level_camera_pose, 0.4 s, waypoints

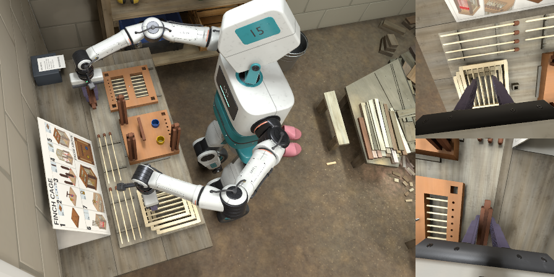R -345 1434 952, 0 100 0, -95 0 -31, 30. L -41 1385 462, 11 99 1, -31 2 95, 46. Base. Camera 2328, 11 87 47, 99 -12 0
R414858488500600500405500469030 L490846365511599501469502595046 B500500500

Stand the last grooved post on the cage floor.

R414853488500600500405500470020 L490846366
